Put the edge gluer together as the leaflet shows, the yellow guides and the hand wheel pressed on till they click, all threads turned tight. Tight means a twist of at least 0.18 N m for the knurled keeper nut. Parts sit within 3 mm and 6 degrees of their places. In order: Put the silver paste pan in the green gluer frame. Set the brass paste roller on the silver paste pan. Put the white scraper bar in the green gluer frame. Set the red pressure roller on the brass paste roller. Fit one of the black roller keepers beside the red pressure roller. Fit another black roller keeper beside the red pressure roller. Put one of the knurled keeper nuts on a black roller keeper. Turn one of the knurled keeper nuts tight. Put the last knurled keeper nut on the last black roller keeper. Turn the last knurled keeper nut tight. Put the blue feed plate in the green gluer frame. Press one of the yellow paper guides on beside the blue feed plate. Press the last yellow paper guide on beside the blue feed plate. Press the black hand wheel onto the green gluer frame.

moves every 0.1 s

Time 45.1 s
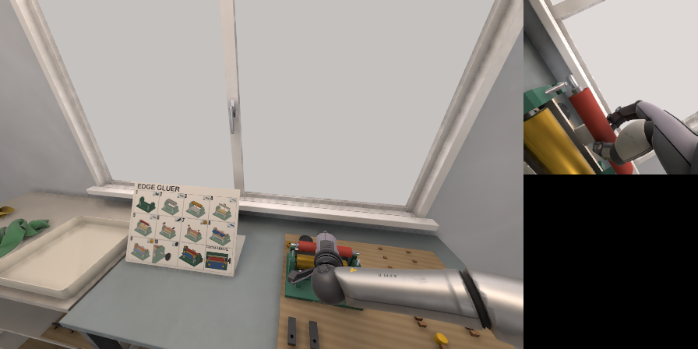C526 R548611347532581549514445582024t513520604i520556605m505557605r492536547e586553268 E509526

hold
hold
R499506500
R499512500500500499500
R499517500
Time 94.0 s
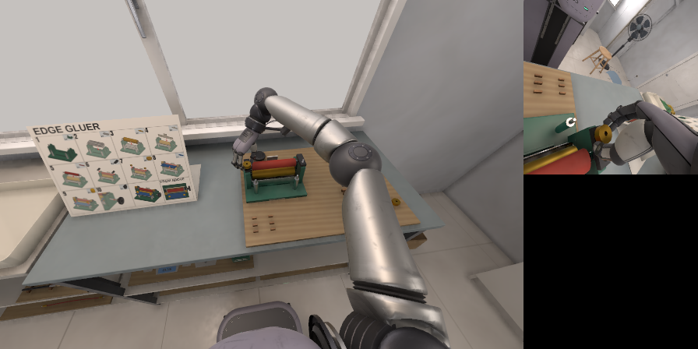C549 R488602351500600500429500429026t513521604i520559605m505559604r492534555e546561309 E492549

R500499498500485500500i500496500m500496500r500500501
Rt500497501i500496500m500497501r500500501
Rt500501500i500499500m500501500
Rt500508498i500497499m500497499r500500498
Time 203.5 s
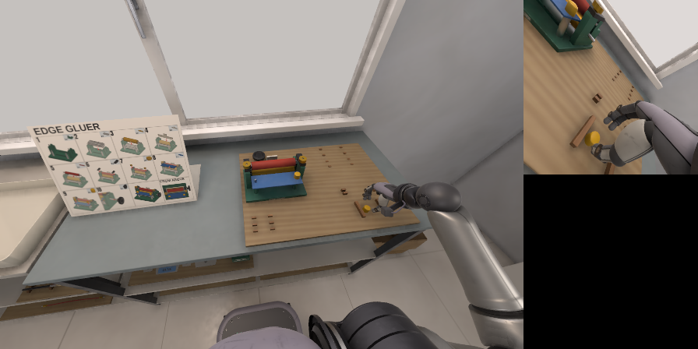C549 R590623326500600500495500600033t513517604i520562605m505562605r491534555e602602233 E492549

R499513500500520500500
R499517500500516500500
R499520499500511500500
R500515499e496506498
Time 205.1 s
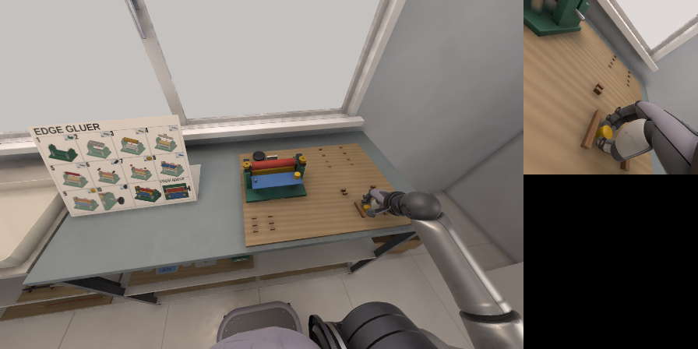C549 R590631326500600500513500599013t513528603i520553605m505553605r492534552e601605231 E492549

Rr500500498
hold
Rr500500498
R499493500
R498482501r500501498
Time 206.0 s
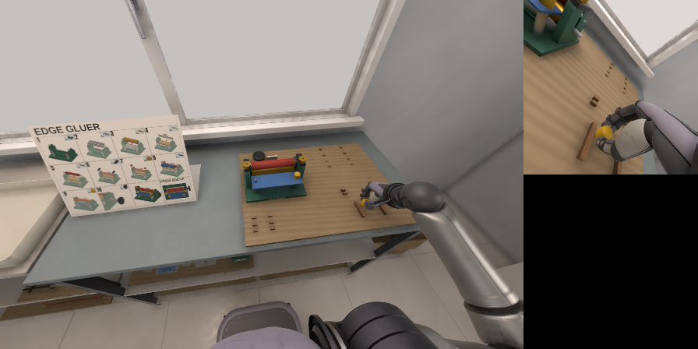C549 R584621327500600500513500599013t513528603i519553605m505552605r491535548e603600236 E492549

R424469514
R419470515
R417473514
R416475514
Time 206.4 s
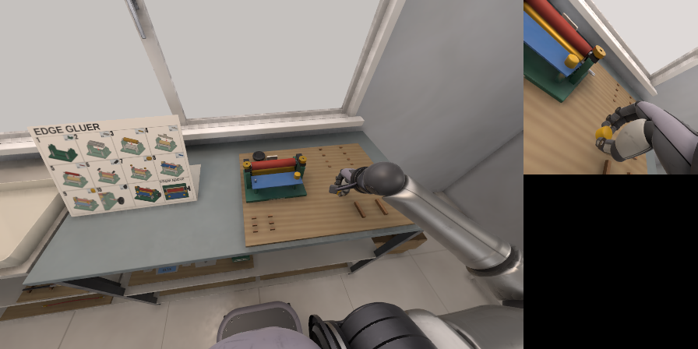C549 R559611332501600500513500599013t513527604i520553605m505552604r491536547e607580254 E492549

R415477514
R414479514
R412481515
R411484515
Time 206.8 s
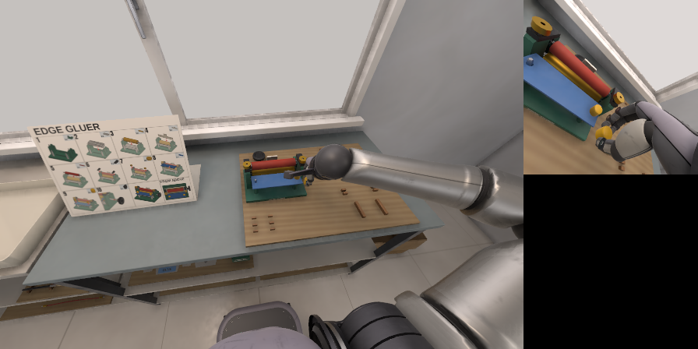C549 R533604337501600500513500599013t513527604i520553605m505552604r491536547e594549275 E492549

R411488514
R411493514m500494498e422469546
R421501512e429483539
R437511509e443496531
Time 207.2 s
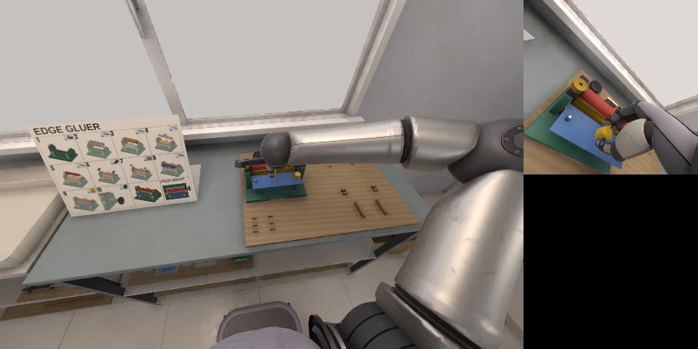C549 R506602342501600500513500599013t513527604i520553605m505552605r491536547e570536290 E492549

R459514505
R478511502
hold
hold
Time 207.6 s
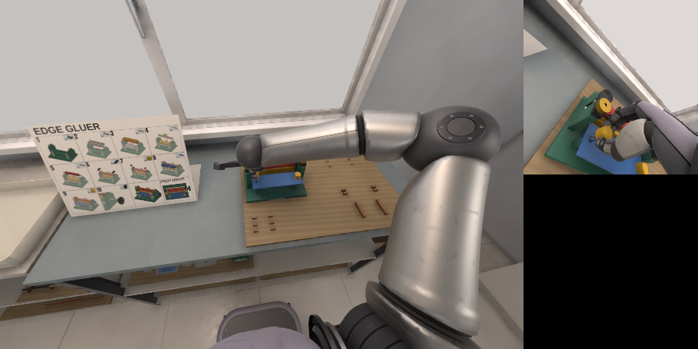C549 R495605343500600500513500599013t513527604i520553605m505552605r491536547e560536295 E492549

hold
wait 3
R501499499
hold
hold
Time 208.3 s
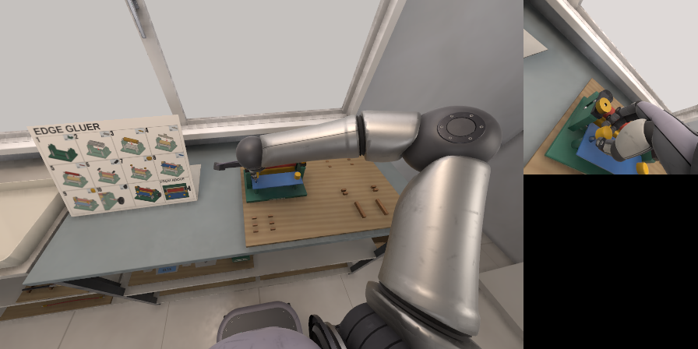C549 R496605343500600500513500599013t513527604i520553605m505552605r491536547e560536295 E492549

hold
hold
R499506499
R499513498501500501500
R499518498
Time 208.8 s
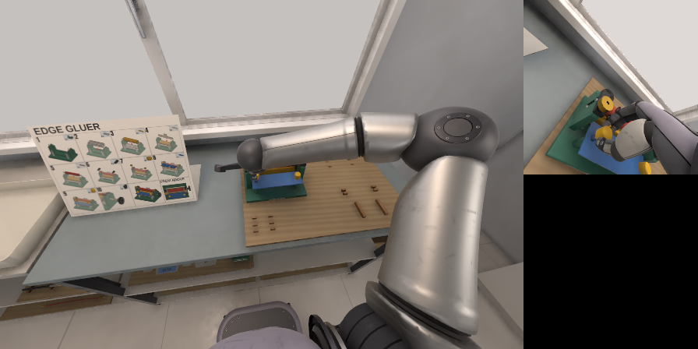C549 R496608343500600501513500599013t513527604i520553605m505552605r491536547e560536296 E492549

R499517498
R500512499
hold
hold
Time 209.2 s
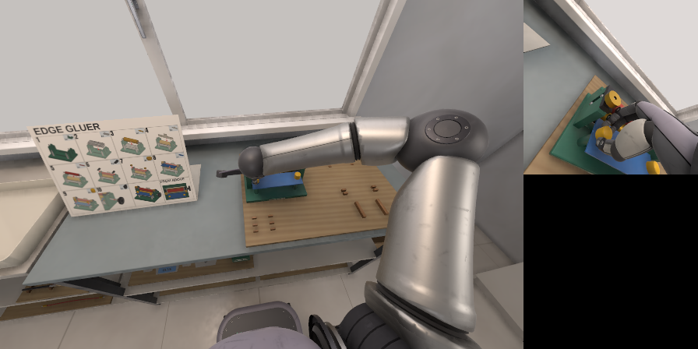C549 R496612343499600501513499599013t513527604i520553605m505552605r491536547e560538297 E492549

hold
hold
R499502500t502523490i498488496m500490495
R499505500t504533483i498483493m500485492
R499507500i498482493m500484492
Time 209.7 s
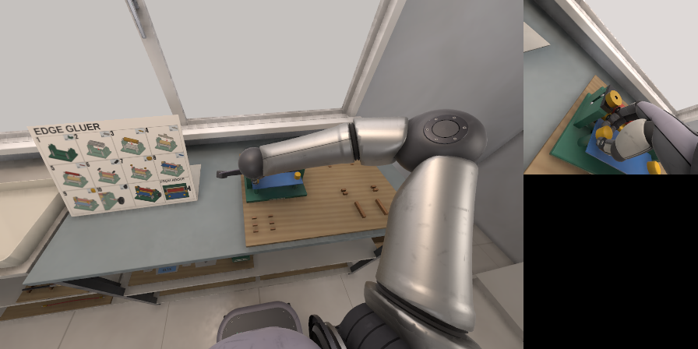C549 R496612343499600501513499599011t512528603i521551604m506552605r491536547e559538297 E492549

R499509499t505533483m499483492
R499510499
R499510499t506532483i495486494m497484492
Rt506529486i495488495m498485493
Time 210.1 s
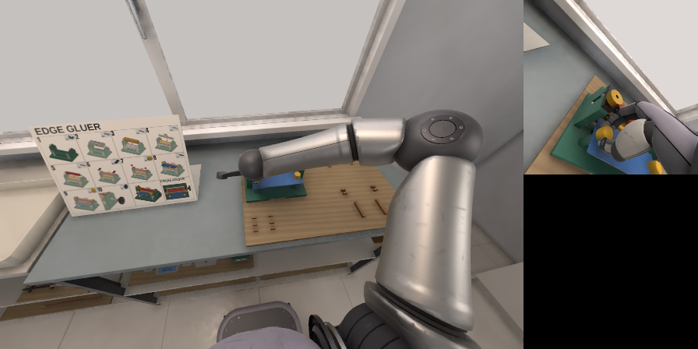C549 R496613344499600502513498599011t511528603i521550604m507553605r491536547e559538298 E492549

Rt506527487i496489495m498486493
R500505500t506527488m498486494
R500501500t506526488i497488495
R500498500t507527488
R500495500i497487495
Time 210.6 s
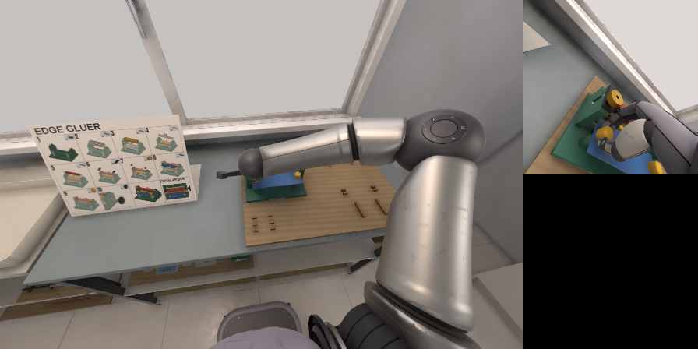C549 R496612343499600501513499599012t511528603i520551604m506553605r491536547e559538297 E492549

R500495500t507527487
hold
hold
Rt506526488
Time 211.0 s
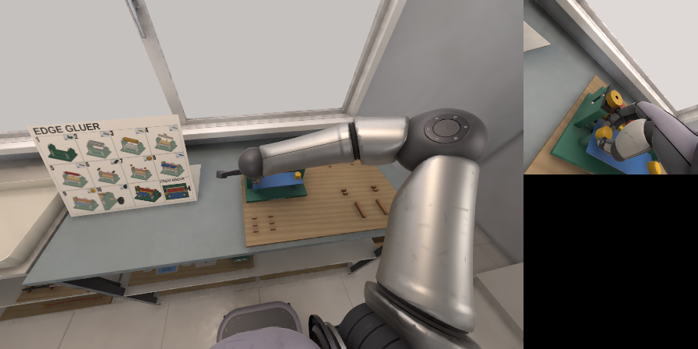C549 R496612343499600501513499599012t512527604i520552604m506552605r491536547e559538297 E492549

hold
hold
Rt503514495i499494498m499493497
Rt499500500i500499500m500500501
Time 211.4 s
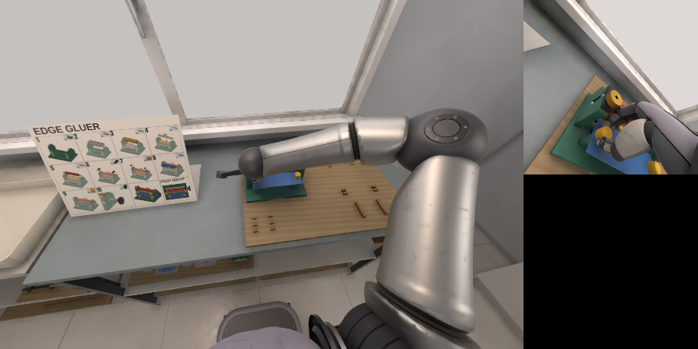C549 R496612343499600501513499599012t513527604i520552605m506552605r491536547e559538297 E492549

Rt500499500i500501500m500502500
R500496499t500498500i500503500m501503500
Rt500498499i500504499m500504499
Rt500493500i500509500m500508500r500499502
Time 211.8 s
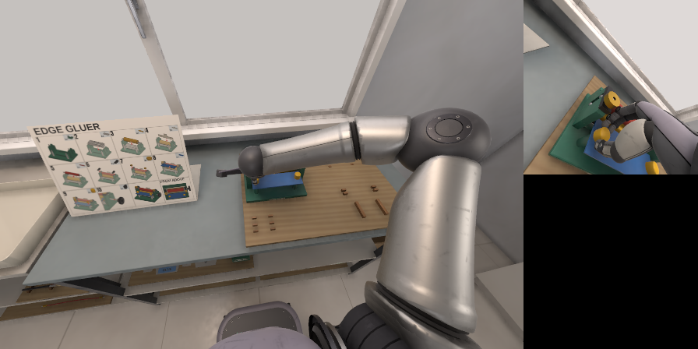C549 R496611343499600501513499599019t512523604i520555605m506555605r491536547e560537297 E492549

R499500499t500493500i500507501r500499504
Rr500498505
Rt500498500m499501500r500499505
Rr500499504
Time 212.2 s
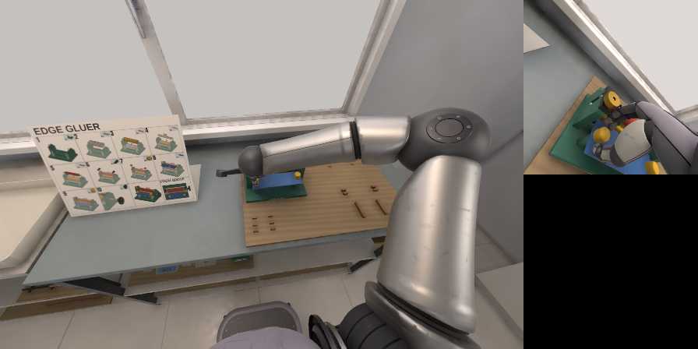C549 R496611343499600501513499599032t512517604i520562606m506562605r492534552e559537296 E492549

R499493499r500500503e503501499
R499481499e505496496
R500471509500499498500t501492500i499508500m500508500e502494495
R500465525499496494500t501484500i499517500m500517500e495493498
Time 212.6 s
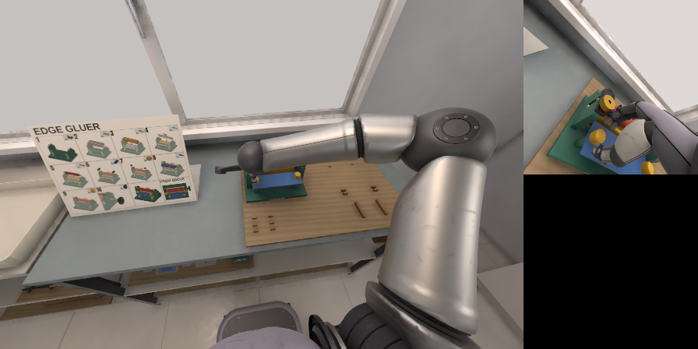C549 R496607343499600501513499599035t512515604i520563606m505563605r492534555e560536296 E492549

R500469546499493490500t500483500i500517500m500517500e484499505
R499475565499490486500t500488500e472506513
R500488578499488483500e461516520
R500500584499486481500e452526525
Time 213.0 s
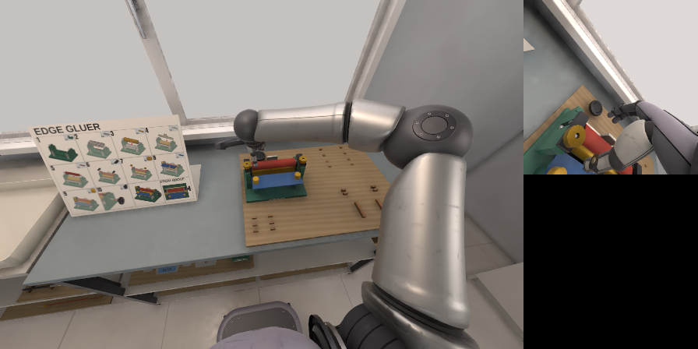C549 R496598361512599500504500600069t513498604i520580606m505580605r492534555e553538299 E492549

R501518581500486482500m500501500e449536526
R501537572501488483500e450547525
R501550555502491487500
R500552534502494491500
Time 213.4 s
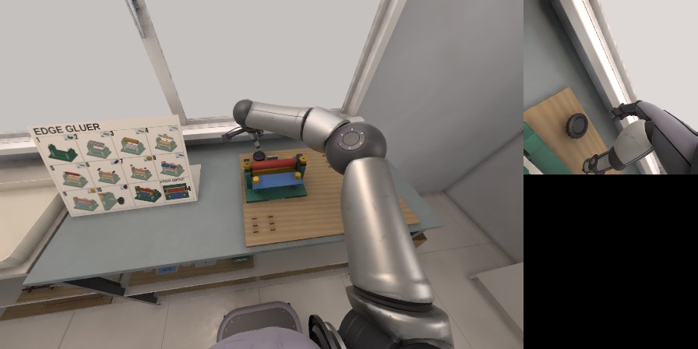C549 R498607385531595501490502600070t513498604i520580606m505581605r492534555e538551306 E492549

R500542517
R500525506
R499511501
hold
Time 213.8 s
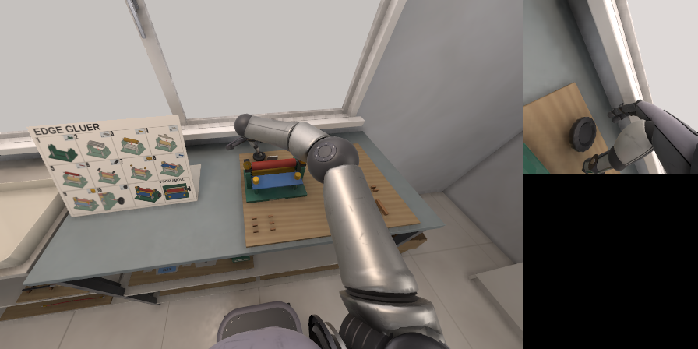C549 R498618390534594503487501599070t513498604i520580606m505581605r492534555e533558308 E492549

hold
hold
R500510499
R499521499501499501500
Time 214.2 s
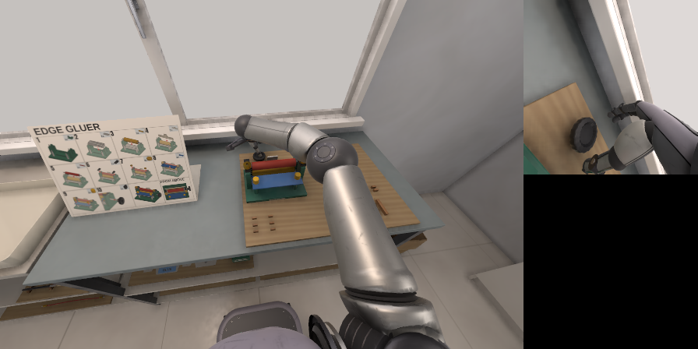C549 R498618390534594504487501599070t513498604i520580606m505581605r492534555e533558309 E492549

R499529499
R499529499
R500520499
hold
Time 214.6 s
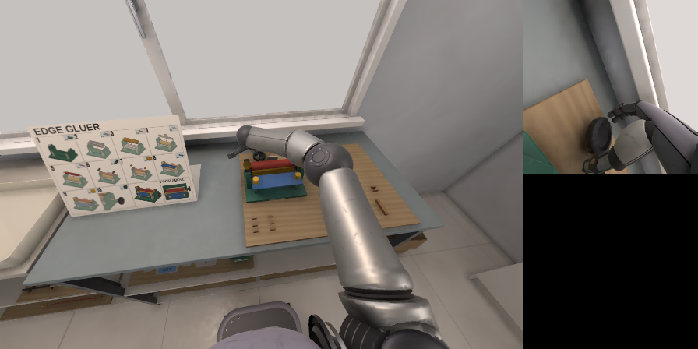C549 R498627390534594505487500599070t513498604i520580606m505581605r492534555e533562309 E492549

hold
Rt500505500i500497500m500496500
Rt500513500i500489500m500488500
hold
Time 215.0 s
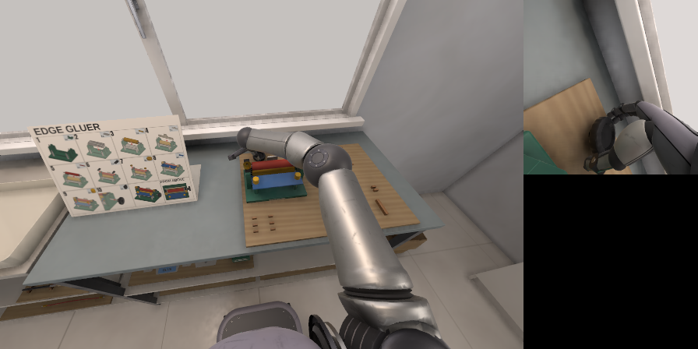C549 R498628390533594505486500599061t513503605i520576606m505576606r492534555e532562309 E492549

Rt500512500i500490500m500488500
Rt500501500i500502500m500500499
Rt501516498i499495499m500493498r500500499
Rt502533493i498487498m500486496r500500497
